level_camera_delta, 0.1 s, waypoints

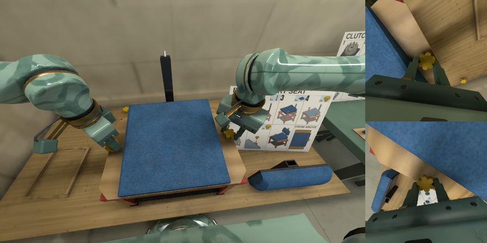R 154 337 223, 2 100 2, -77 0 63, 35. L -215 333 182, 1 100 1, -80 0 60, 35. Base. Camera 567, 0 78 62, 100 0 0

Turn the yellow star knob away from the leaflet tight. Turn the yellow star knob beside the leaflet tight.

R493502495499574502491 L495503499501575501490 B500500500
